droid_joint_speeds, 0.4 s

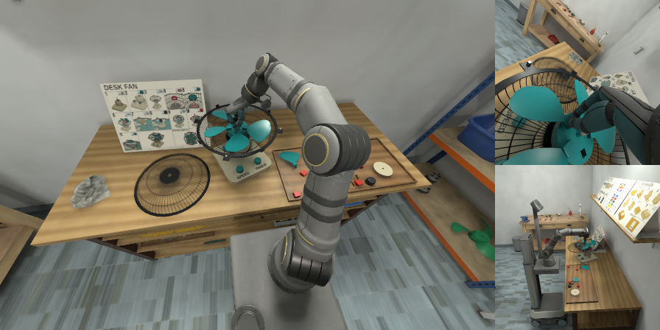R joints 24 25 36 74 21 78 -76, 493 117 209, -5 -2 -100, 14 99 -2, 0, tips 11 35 104, 15 43 106, 5 37 56. Torso joints 492. Base. Head -9 53. Camera 13 148 607, 60 -9 -79, -15 -99 0

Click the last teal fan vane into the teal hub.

[0.09, -0.01, -0.05, -0.33, -0.10, 0.50, -0.02, 0.81, -0.001, -0.053, 0.003, -0.003, 0.060, 0.004, 0.000, 0.000, 0.015, 0.000, 0.000, 0.000, 0.000, 0.00, 0.00]
